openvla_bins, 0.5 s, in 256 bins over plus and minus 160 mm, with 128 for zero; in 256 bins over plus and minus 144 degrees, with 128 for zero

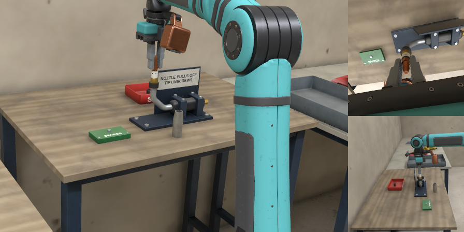R -55 -149 1438, -7 93 35, 81 -15 57, 18. Camera 1392, 7 -93 -35

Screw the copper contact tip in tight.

129 128 128 131 94 115 58
